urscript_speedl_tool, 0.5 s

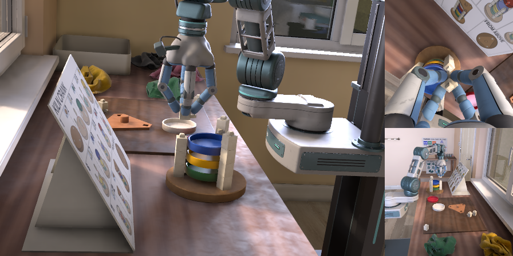R 14 320 1144, 0 100 0, -8 0 100, 19, tips 0 -17 157, 18 0 157, 0 20 158, -20 0 157. Camera 509, 3 31 95, 100 -9 0

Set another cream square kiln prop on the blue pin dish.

speedl(in_tool([0.003, -0.003, 0.027, 0.00, 0.00, 0.02]), a=5)
rq_move(249)
set_thumb([0.000, 0.000, 0.000])
set_index([0.000, 0.000, 0.000])
set_middle([0.000, 0.000, 0.000])
set_ring([0.000, 0.000, 0.000])
